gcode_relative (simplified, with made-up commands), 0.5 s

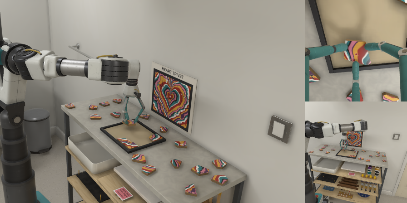R 476 -341 53, 0 1 -100, -70 71 1, 41, tips 0 -27 198, 23 13 199, -23 12 199. Base. Camera -550 -1445 792, 68 63 -38, 70 -72 6

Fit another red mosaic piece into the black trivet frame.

G91 G1 X20.9 Y-86.9 Z-6.2 A0.1 B0.0 C10.1 S25.7
